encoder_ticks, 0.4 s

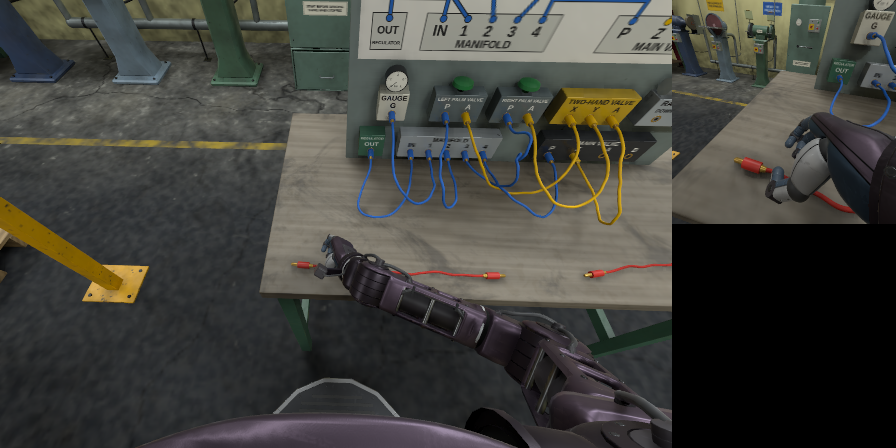R joints 26 29 -68 109 -1 -53 98, 430 45 841, 9 57 -82, 99 -12 2, 18, tips 14 18 91, 14 61 91, 6 37 63, -8 34 56, -18 33 50. Torso joints 736. Base. Head 2 56. Camera 122 0 1445, 56 2 -83, 3 -100 0
2343,2379,1269,3284,2033,1440,3166,18,14,18,91,14,61,91,6,37,63,-8,34,56,-18,33,50,736,0,0,2048,2066,2686

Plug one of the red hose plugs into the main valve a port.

2328,2303,1264,3188,1988,1469,3170,18,14,18,91,13,61,91,6,37,63,-9,34,56,-17,32,50,736,0,0,2048,2066,2685
